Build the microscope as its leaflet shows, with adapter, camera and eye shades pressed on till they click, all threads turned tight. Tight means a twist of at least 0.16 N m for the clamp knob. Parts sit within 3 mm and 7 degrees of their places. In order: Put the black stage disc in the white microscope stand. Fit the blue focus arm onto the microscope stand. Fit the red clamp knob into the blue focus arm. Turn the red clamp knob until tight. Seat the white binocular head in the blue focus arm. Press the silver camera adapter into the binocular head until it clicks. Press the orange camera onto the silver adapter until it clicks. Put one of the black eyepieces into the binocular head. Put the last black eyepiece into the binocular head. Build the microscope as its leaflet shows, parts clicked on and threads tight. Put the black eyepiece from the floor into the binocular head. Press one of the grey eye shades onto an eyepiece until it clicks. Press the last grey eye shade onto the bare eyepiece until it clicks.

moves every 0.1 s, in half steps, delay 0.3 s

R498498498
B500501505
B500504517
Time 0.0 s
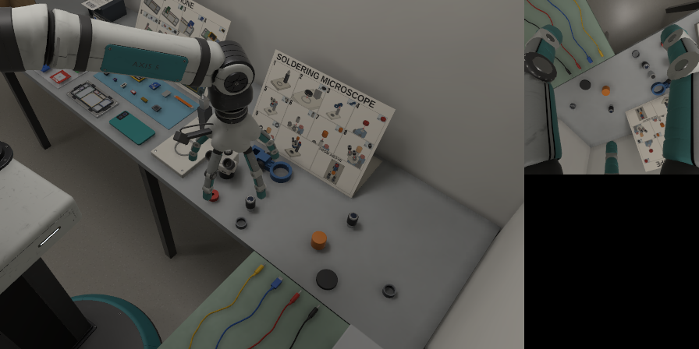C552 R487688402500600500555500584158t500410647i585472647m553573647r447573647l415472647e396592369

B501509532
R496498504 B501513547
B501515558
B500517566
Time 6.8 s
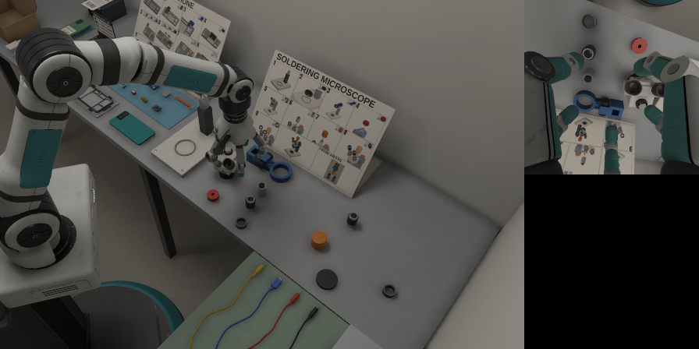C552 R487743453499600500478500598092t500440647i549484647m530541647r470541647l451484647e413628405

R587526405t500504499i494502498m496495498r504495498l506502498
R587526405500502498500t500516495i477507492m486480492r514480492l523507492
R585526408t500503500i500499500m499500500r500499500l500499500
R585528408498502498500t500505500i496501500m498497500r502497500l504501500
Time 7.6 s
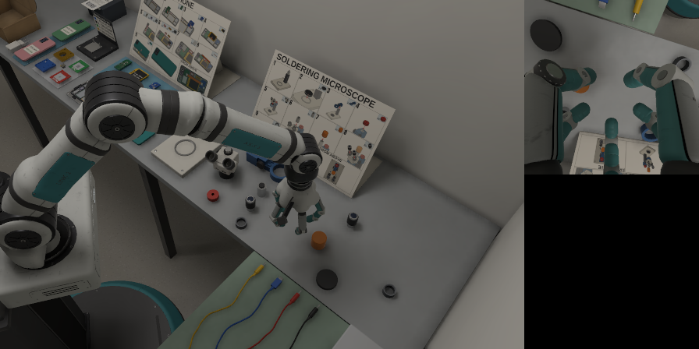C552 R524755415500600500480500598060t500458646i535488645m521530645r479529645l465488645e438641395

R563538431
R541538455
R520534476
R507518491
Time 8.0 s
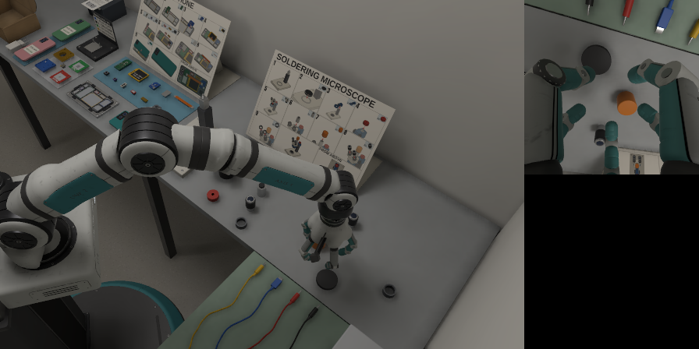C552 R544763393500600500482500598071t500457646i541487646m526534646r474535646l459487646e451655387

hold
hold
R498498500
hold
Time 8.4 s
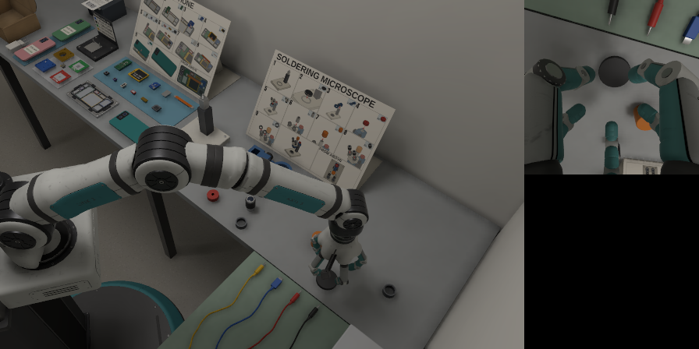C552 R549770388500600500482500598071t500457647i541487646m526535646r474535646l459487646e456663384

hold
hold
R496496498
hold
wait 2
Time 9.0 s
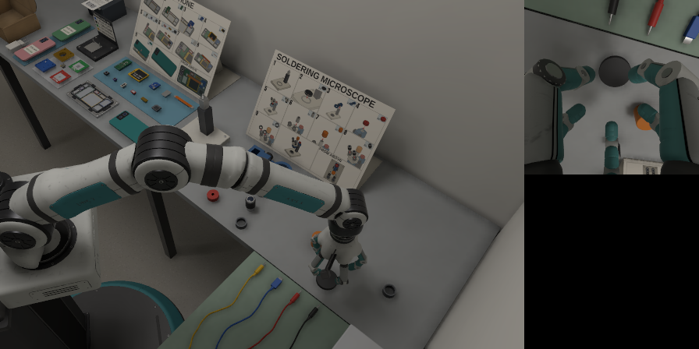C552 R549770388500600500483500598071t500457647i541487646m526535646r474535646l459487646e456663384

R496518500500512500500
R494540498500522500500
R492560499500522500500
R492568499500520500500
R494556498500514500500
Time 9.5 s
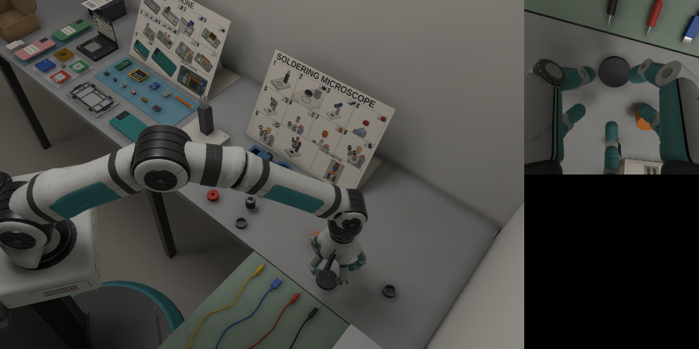C552 R548771388500600500486500599071t500457647i541487646m526535646r474535646l459487646e456663384

R498536498
R498516498
R498504498
hold
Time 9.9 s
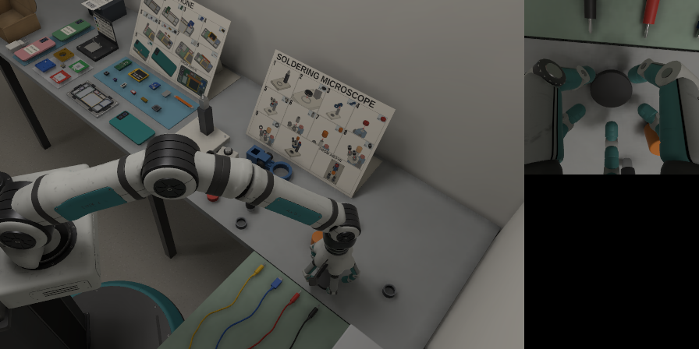C552 R547784388500600500501500600071t500457647i541487646m526535646r474535646l459487646e459669385

hold
R498500500
hold
R498504498
R498508498
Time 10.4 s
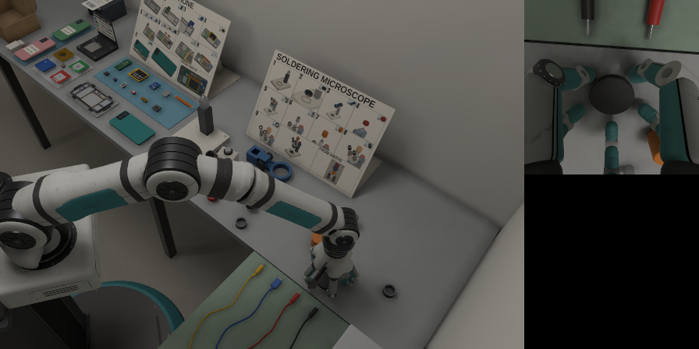C552 R547787388500600500501500600071t500457647i541487646m526535646r474535646l459487646e460670384

R498510498
R498508500
R498508500
R498514500
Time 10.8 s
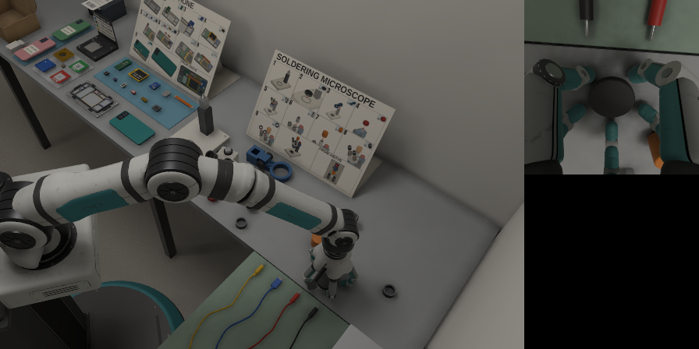C552 R547788388500600500501500600071t500457647i541487646m526535646r474535646l459487646e460671384

R498518500r500500501
R498498500i500500501m499501501l499500501
hold
hold
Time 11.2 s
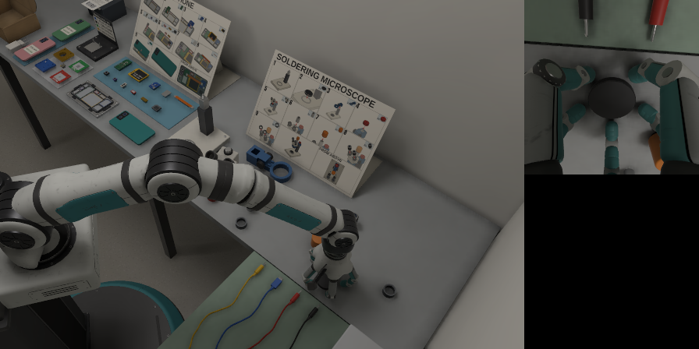C552 R547789388500600500501500600071t500457646i542487646m526534646r475535646l459487646e461672384

hold
R498500498
Rr499501500
R498502498t500503500i496501500m498497500r502497500l504501500
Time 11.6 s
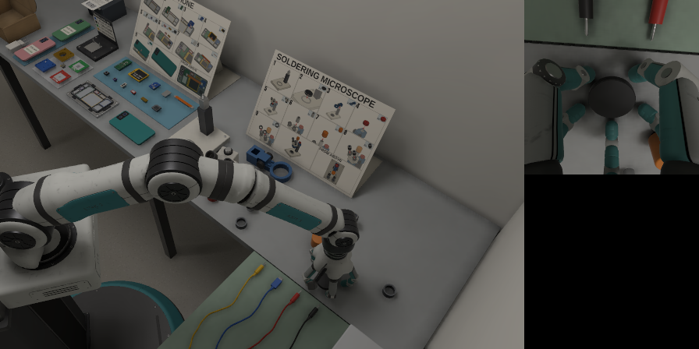C552 R547788388500600500501500600071t500456646i542487647m526535647r475535647l459487647e461672385

R498504498t500505500i495502500m497495500r503496500l505502500
R496506498t500505500i495502500r503496500l505502500
Rt500505500i495502500m497496500r503496500l505502500
Rt500505500i495501500m497496500r503496500l505501500
Rt500505500i495501500m497496500r503496500l505501500
Rt500505500i495501500m497496500r503496500l505501500
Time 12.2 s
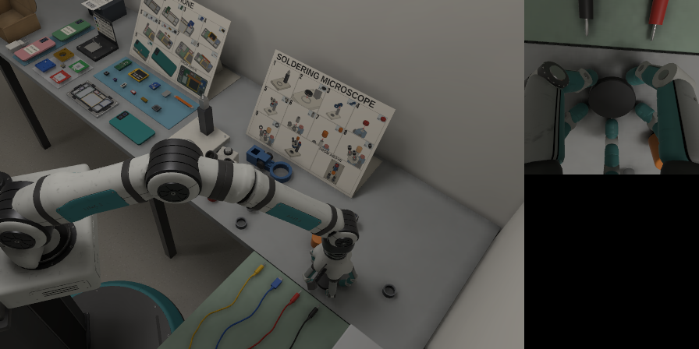C552 R547789388500600500501500600062t500461646i538488647m523532647r477532647l463488647e461672385

R498506498t500502500i495502500m497496500r503496500l505502500
Rt500499500i499500500m500499500r500499500l505502500
Rt500504498i495502498m497496498r503496498l504501498
R496498498500500500500t500508497i491503496m494492496r505492496l508503496
R496480498t500510497i487504495m491489495r508489495l512504495
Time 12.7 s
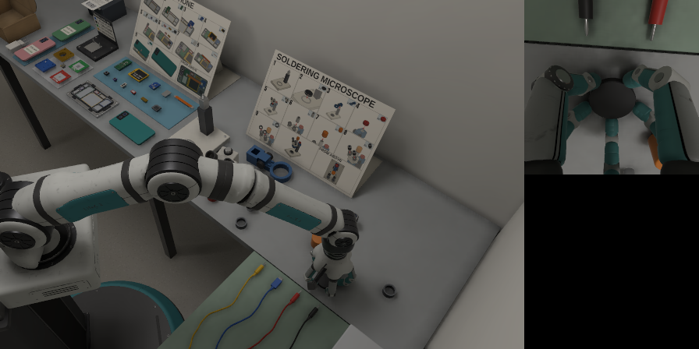C552 R547788388500600500501500600054t500466647i533489647m521529647r480528647l468489647e461672384

R494454502
R487436511500502500500
R472432524500506500500
R455436541500508500500
R438446559500510500500
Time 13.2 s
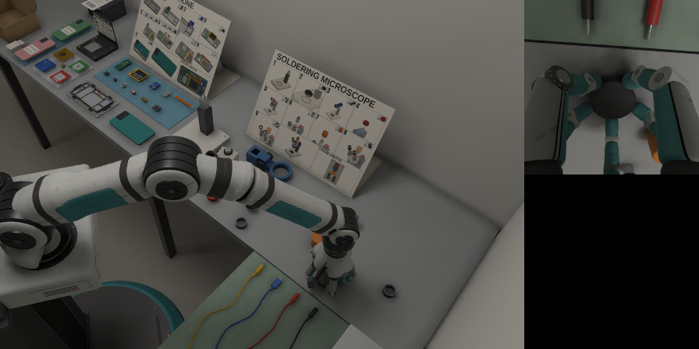C552 R547784388500600500501500600051t500467646i532489646m520528646r480527646l469490646e459669384

R421458574500514500500
R412466581500516502500
R410472583500514502500
R410476585502514502500
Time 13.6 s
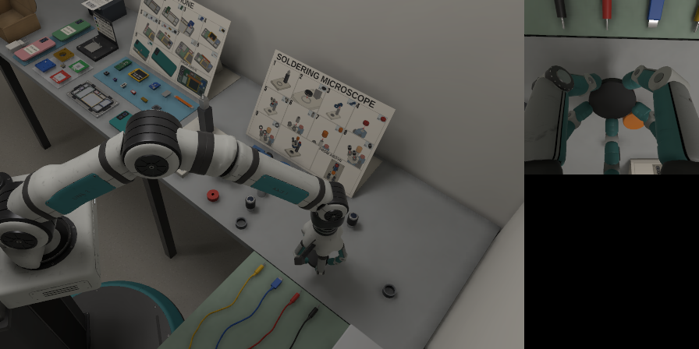C552 R538771397501600500507500600051t500467646i532490646m520528646r480527646l469490646e451655388

R410476585502516500500
R410476585500516500500
R410476585500516502500
R410476583502516502500
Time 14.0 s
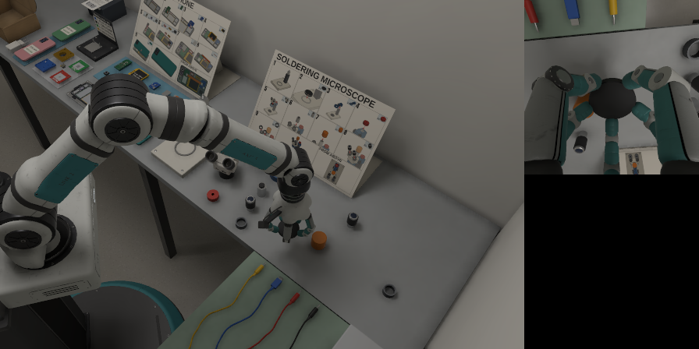C552 R518765416500600500518500598051t500467646i532490646m520528646r480527646l469490646e438642396

R410476583502514502500
R412474583500514502500
R412474583500516502500
R410478585502516500500
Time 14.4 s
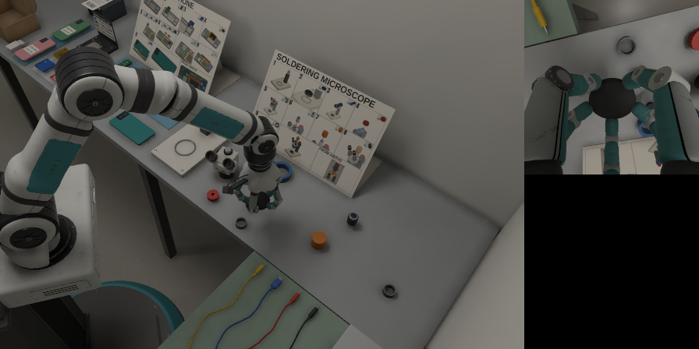C552 R498760435501600500530500595051t500467646i532490646m520528646r480527646l469490646e425633402

R410480585502514500500
R412484585502516502500
R412494587500516502500
R414506588500516502500
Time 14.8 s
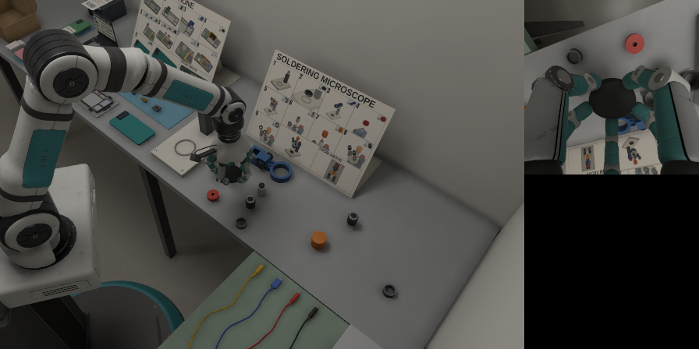C552 R479755453501600500541500591051t500467646i532490646m520528646r480527646l469490646e414629406

R416520588502516502500
R422536586502516500500
R430552585502516500500
R439562577502514502500
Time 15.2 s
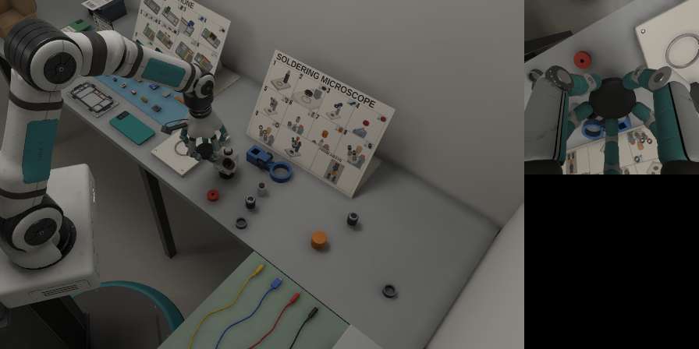C552 R459754473500600499552500586051t500467646i532490646m520528646r480527646l469490646e407628413

R448566562502512502500
R463558543502508500500
R482546523502504500500
R493528509
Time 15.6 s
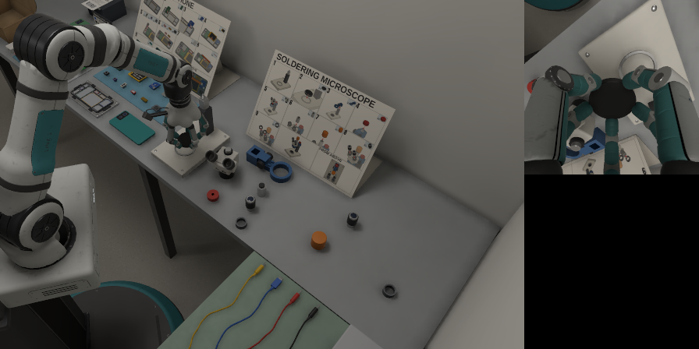C552 R444765492500600500562500579051t500467646i532490646m520528646r480527646l469490646e405634426

R498510502
hold
hold
hold
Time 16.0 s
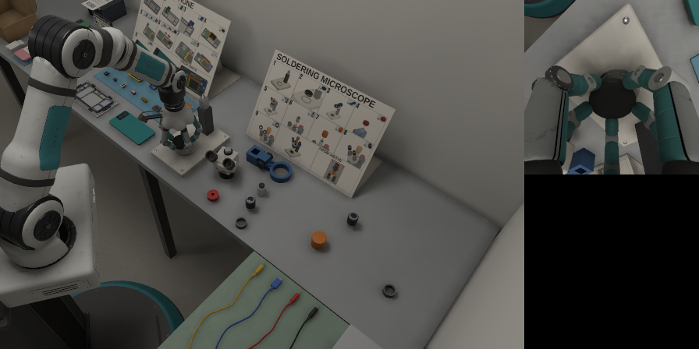C552 R439775498500600500565500576051t500467646i532490646m520528646r480527646l469490646e406640434

hold
R500498496m493489496l511503496
hold
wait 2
R500498498
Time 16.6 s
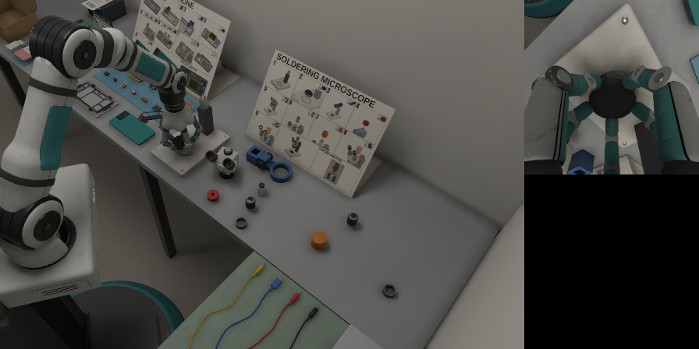C552 R438776498500600500565500576051t500467646i532490646m520528646r480527646l469490646e406640434

R502502502
R504506504
R504508504
R502508502
R502506502
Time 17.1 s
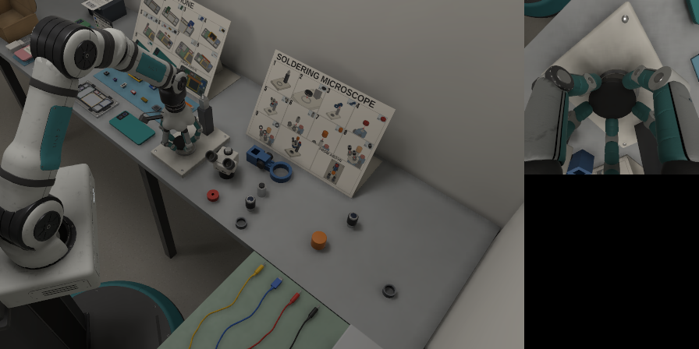C552 R439777499500600500565500576051t500467647i532489646m520528646r481527646l469490646e406641434

R502506504
R502506504
R502508500
R500508498
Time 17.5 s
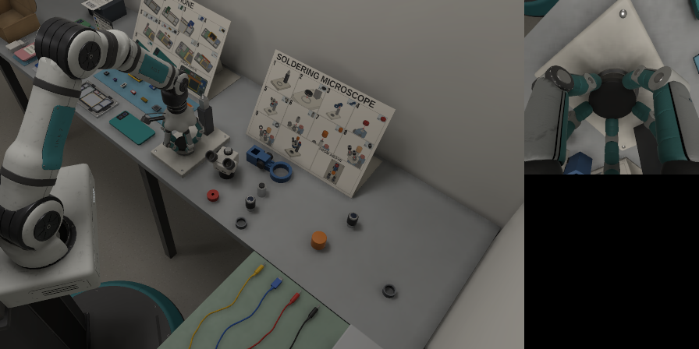C552 R440779500500600500565500576051t500467647i532489646m520528646r481527646l469490646e407642436

R498510498
R498510498
R498508498
R500508498
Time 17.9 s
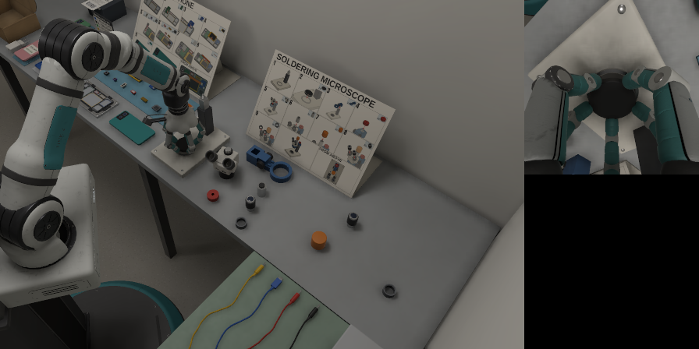C552 R440781500500600500565500576051t500467647i532489646m520528646r481527646l469490646e408644437

R500508496
R498498498
hold
R500498498t500510496r506490496l511503496
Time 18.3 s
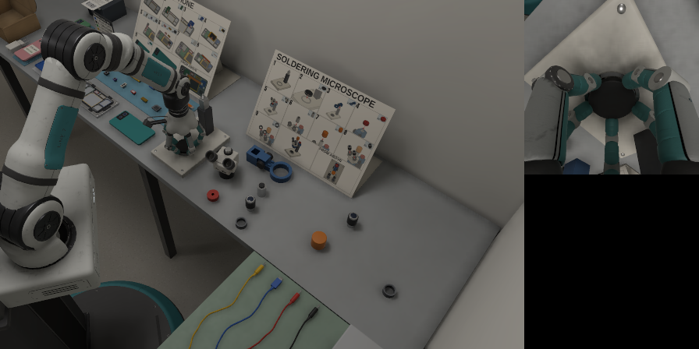C552 R440783500500600500565500576051t500467647i532489646m520527646r481527646l469490646e408645438

hold
hold
hold
Rt500507497i491503497m494492497r505492497l509502497
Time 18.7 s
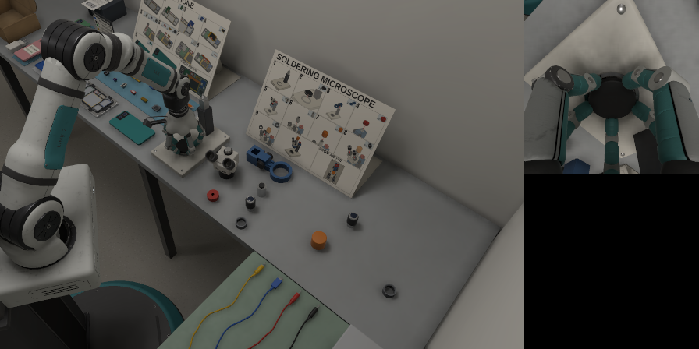C552 R440783500500600500565500576051t500467647i532489646m520527646r481527646l469490646e408645438

Rt500502499i497501499m498497499r502497499l503501499
Rt500499500i501500500m500501500r500501500l499500500
hold
Rm501501500r500501500l499500500
Rt500499500i501500500r499501500
Rt500497500i503499500m502502500r498502500l497499500
Rt500492500i507498500m504506500r495506500l493498500
Rt500490500i510497500m506509500r494508500l489496500
Rt500489500i511497500m507510500r493509500l489496500
Rt500490500i511496500m506509500r493509500l489497500
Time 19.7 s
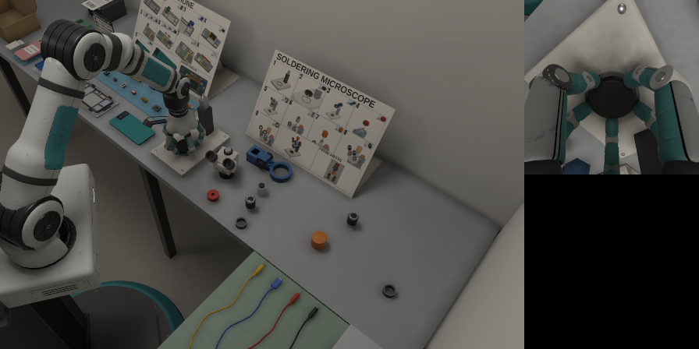C552 R440783500500600500565500576056t500464647i535489646m522529647r479529647l467489646e408645438

Rt500490500i511496500m506509500r493509500l489497500
Rt500490500i511496500m506509500r494509500l489497500
Ri507498500m504506500
Rt500496500i503499500
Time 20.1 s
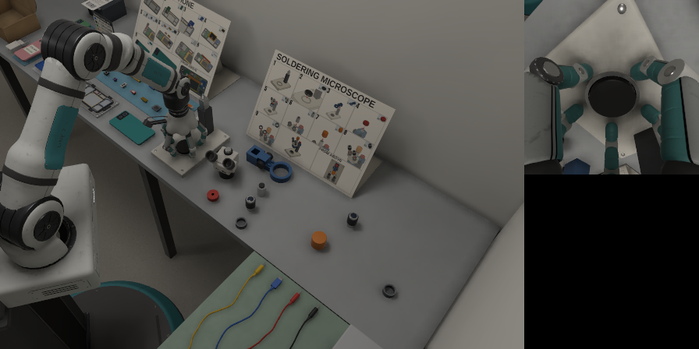C552 R440783500500600500565500576081t500451647i546485647m529540647r472539647l455485647e408645438

Rm501501500
hold
hold
hold
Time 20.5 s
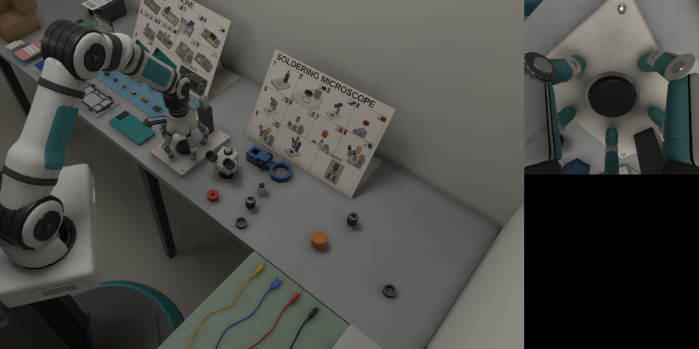C552 R440783500500600500565500576101t500441647i556482647m534548647r466547647l444482647e408645438

hold
R500494496
R500478496
R502458496
R511436489500494500500
R527420480500486500500
R540412471500480500500
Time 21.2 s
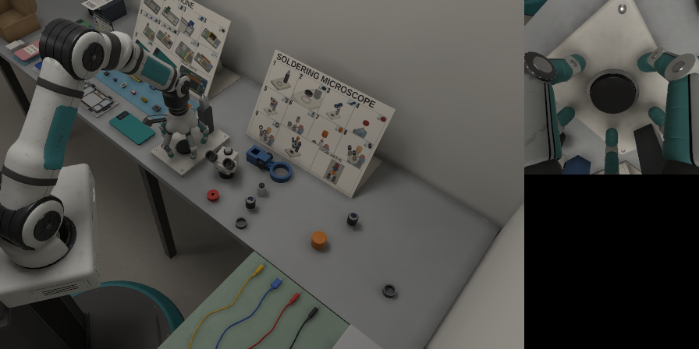C552 R440780500500600500565500576101t500441647i556482647m534548647r466547647l444482647e408644437

R552416466500476500500
R565430459498474500500
R579444454498474500500
R587462452500474500500
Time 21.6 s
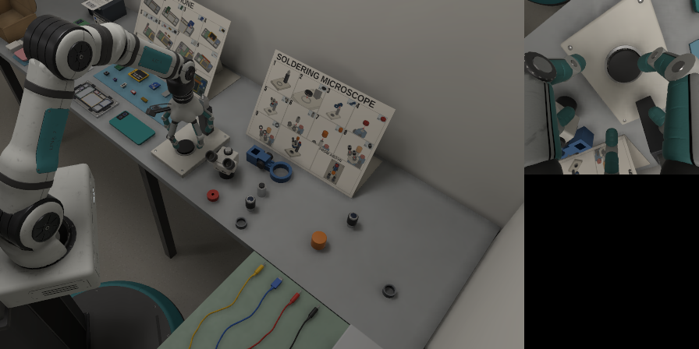C552 R447763496500600501555499583101t500441647i556482647m535548647r466547647l444482647e407636428

R591474451500474500500
R593486449500474498500
R593494449500474498500
R593504449500474498500
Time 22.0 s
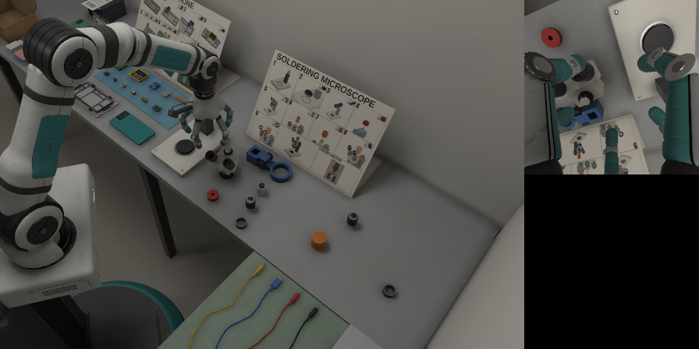C552 R465752486499600501537500593101t500441647i556482647m535548647r466547647l444482647e410633420

R593514449500474498500
R589526449500474498500
R583538450500474500500
R571550455500476500500
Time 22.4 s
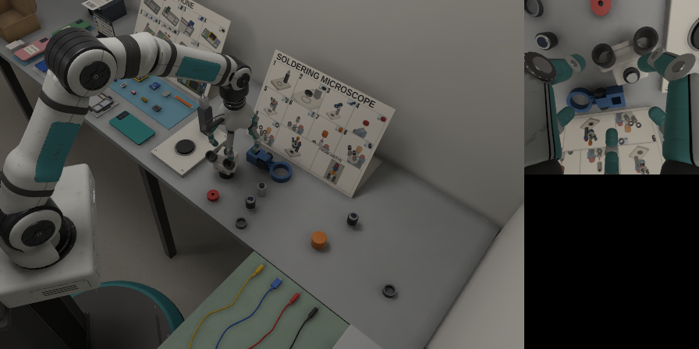C552 R486752475500600501518499598101t500441647i556482647m535548647r466547647l444482647e419636418

R557558462500480498500
R536554475500488498500
R517540487500496498500
R504522496
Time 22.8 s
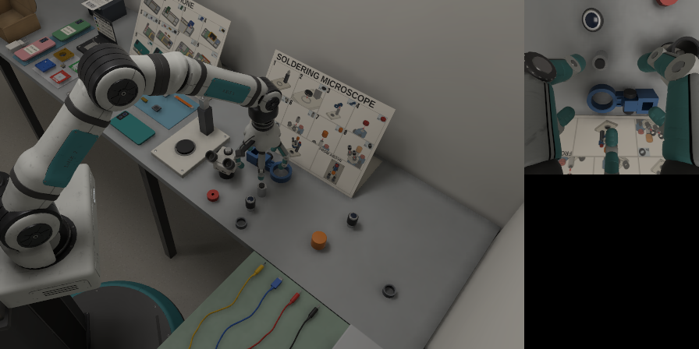C552 R503762465499600500499500600101t500441647i556482647m535548647r466547647l444482647e431644417

R500504498500500498500
hold
hold
R498498498t500502500i498501500m499499500r501498500l502500500
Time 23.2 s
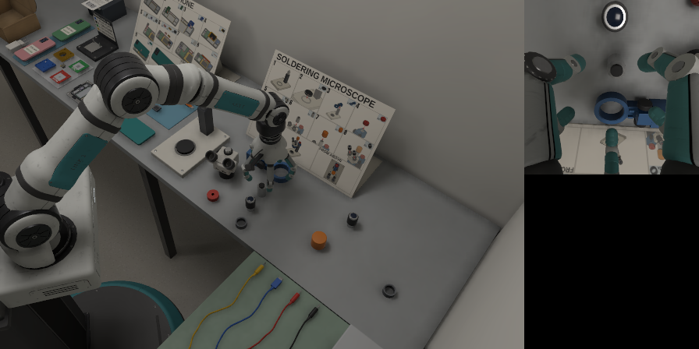C552 R507770463500600500496500600101t500441647i556482647m535548647r466547647l444482647e436649418

Rt500505500i495502500m497496500r503496500l505501500
Rt500508500i492503500m495493500r505493500l508503500
Rt500505500i495502500m494491500r503496500l510503500
Rt500505500i495501500m497496500r503496500l505502500
Rt500505500i495501500m497496500r503496500l504501500
Rt500504499i495502499m498497499r503496499l504501499
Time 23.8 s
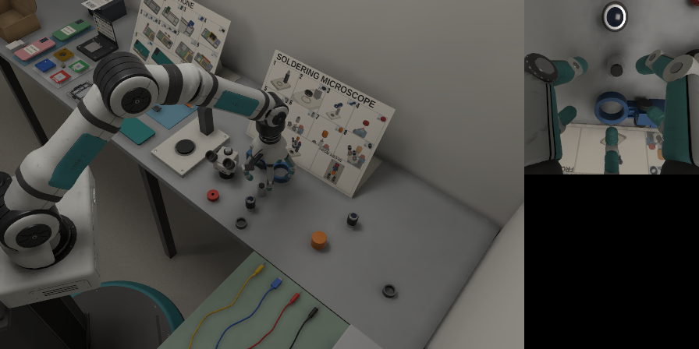C552 R507770463500600500496500600093t500446647i552483647m532544647r468544647l448483647e436649418

Rt500501500i499501500m499499500r500499500l501500500
R500498498500498500500t500501500i499501500m499499500r501499500l501500500
R504500506500486500500
R509502513500472500500i499500500
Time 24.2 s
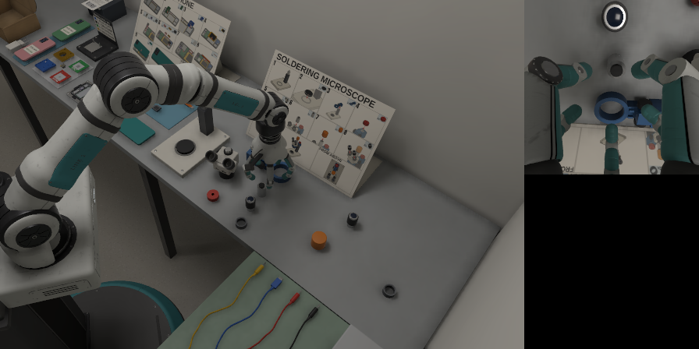C552 R507770463500600500496500600081t500452647i547485647m528539647r471540647l454485647e436649418

R516504527500452500500
R525506536502436500500
R529512542502426500500
R529516544500422500500
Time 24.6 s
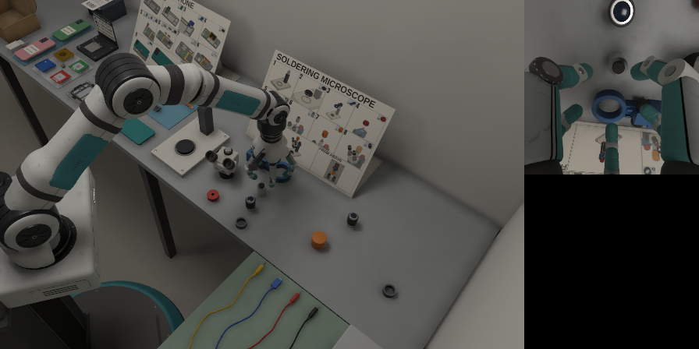C552 R508770464500600500488500599078t500453647i545486646m527538647r472538646l455485646e437651419

R525524536500432498500m501500500
R518532527502448498500
R509544513502472500500
R502554504
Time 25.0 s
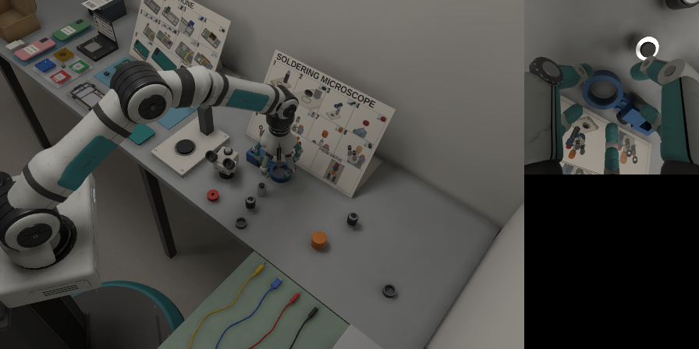C552 R515773474499600500436500577078t500453647i545485646m527538647r473538646l456485646e441660424

R500548498
R498532498500500498500
R498514498
hold
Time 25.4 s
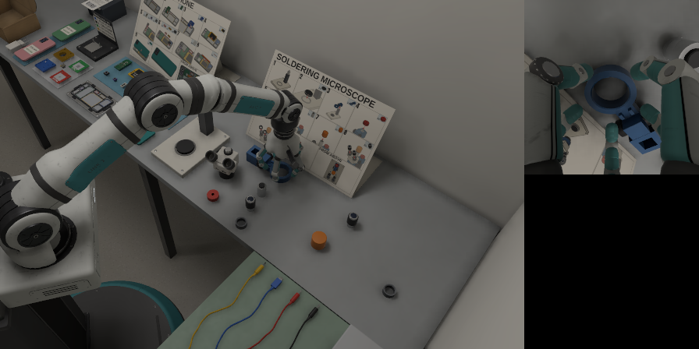C552 R517781478499600500420500559078t500453647i545485646m528537647r473538646l456485646e445669427

hold
hold
Rt500503500i497501500m498498500r503498500l503501500
Rt500505500i495501500m497496500r504497500l504502500
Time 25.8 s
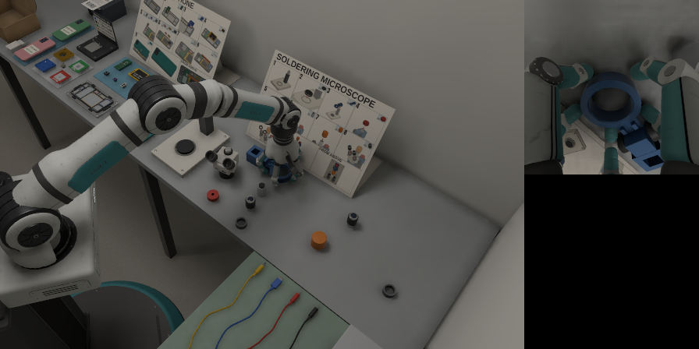C552 R517788478500600500420500559078t500453647i545485646m528537647r472537646l456485646e446671428

Rt500505500i495501500m497496500l504502500
Rt500505500i495502500m497496500r503497500l504502500
Rt500505500i496502500m497496500r503496500l504501500
Rt500499500i496502500m499500500r503496500l504501500
Rt500506498i491503498m494493498r506493498l508502498
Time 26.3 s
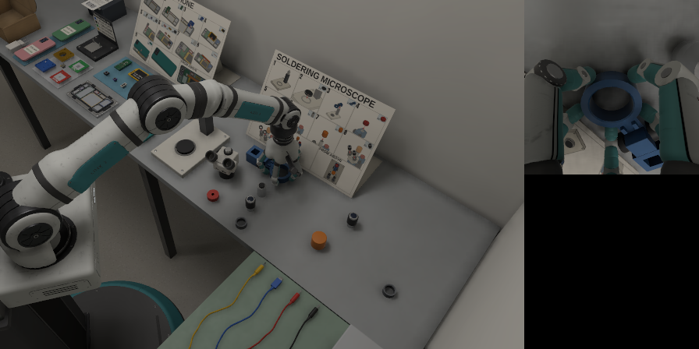C552 R517788478500600500420500559069t500458647i540487647m525534647r474534647l460487646e446671428

Rt500521492i473509488m482477488r517478489l527508489
Rt500533484i458513475m473464475r526465476l541513476
Rt500536481i455515470m471461470r529462471l545515471
R498486498
R498468498i456514472l544514472
R486446503500510500500t500533483
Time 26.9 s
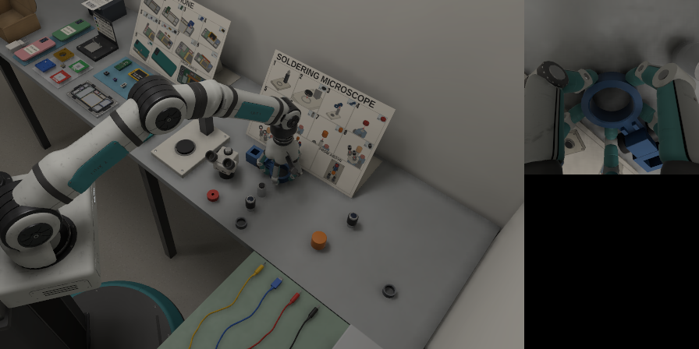C552 R517788478500600500420500559063t500461646i537488646m524532646r476532646l462488646e446671428

R465424511502524500500
R439414520502540502500
R420410528500554502500
R410412533500560502500
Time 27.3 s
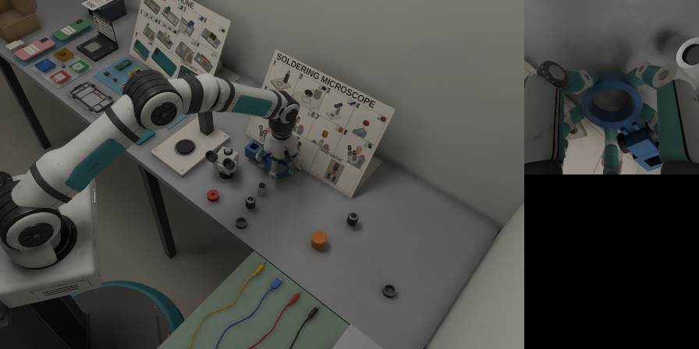C552 R515780479501600500423501564063t500462645i537488646m524532646r476532646l463489646e444667427

R406414535500564502500
R402418533502566502500
R398422532502566502500
R394428530500566502500
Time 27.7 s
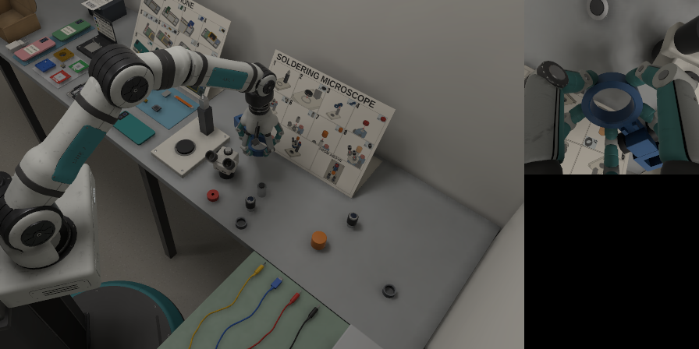C552 R498762486501600500455501589063t500462645i537488646m524532646r476532646l463489646e432651426

R390434530500566502500
R386442528502566502500
R383448525502566502500
R385460520502562502500
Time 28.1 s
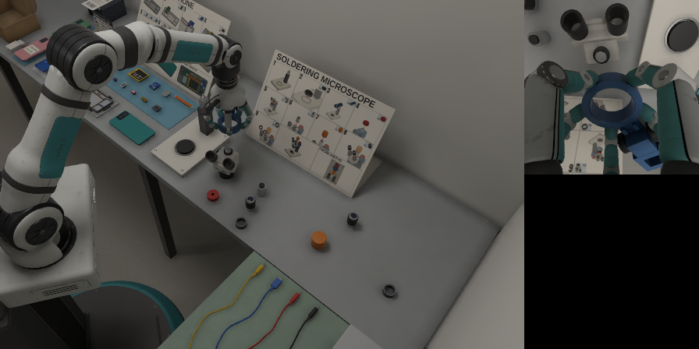C552 R475746493501600499503501600063t500462645i537488646m524532646r476532646l463489646e417639424

R393476518502556502500
R415494514502544500500
R447510510502528500500
R474514504502516502500
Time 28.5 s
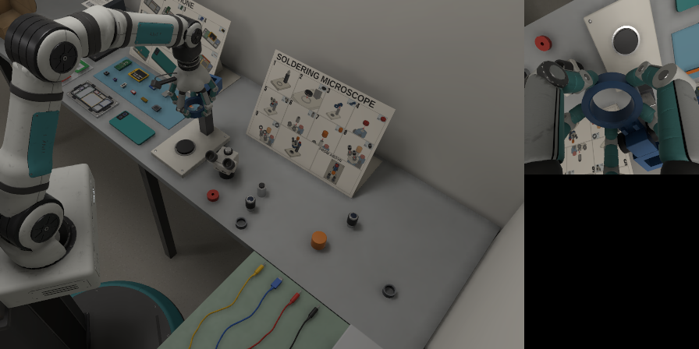C552 R450737498500600500549500587063t500462645i537488646m524532646r476532646l463489646e404630420

R492508499
hold
hold
Rr530463471
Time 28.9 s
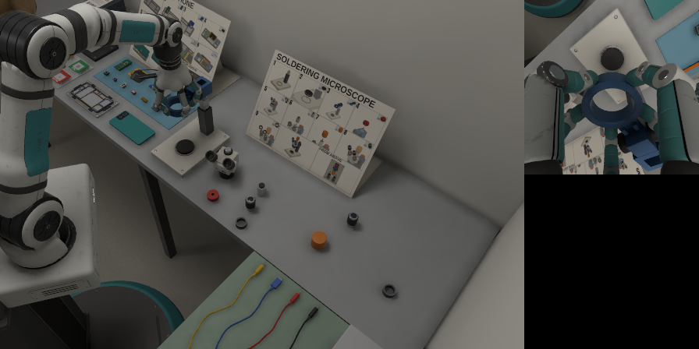C552 R440740500499600500565501576063t500462645i537488646m524532646r476532646l463489646e399629420

R500496498504498496500
R500500498
R498504498504500496500
R498508496
R500508496
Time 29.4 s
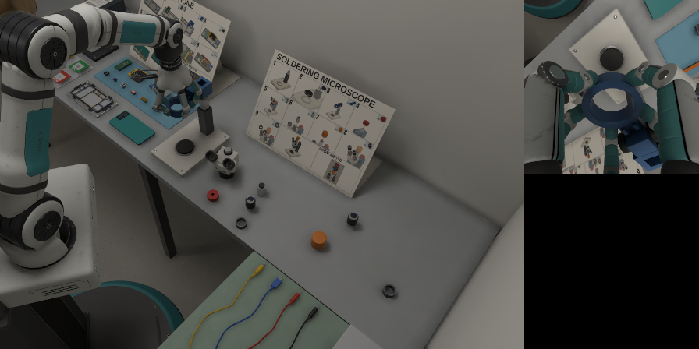C552 R440740500500600500565500576063t500462645i537488646m524532646r476532646l463489646e399629420

R500508498
R500506498
R498506498
R498506498
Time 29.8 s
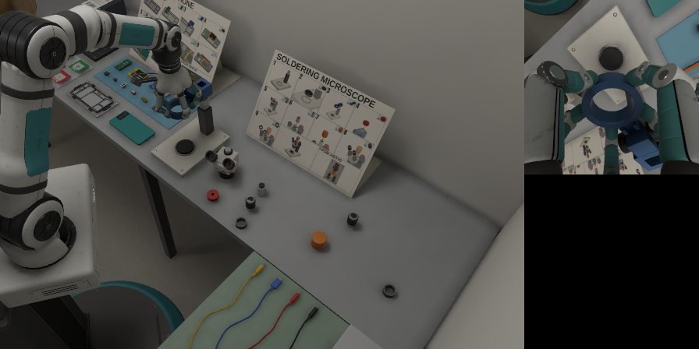C552 R440742500501600501565498576063t500462645i537488646m524532646r476532646l463489646e399629420

R498506498
R500506498m470462470
R500508496
R498508496
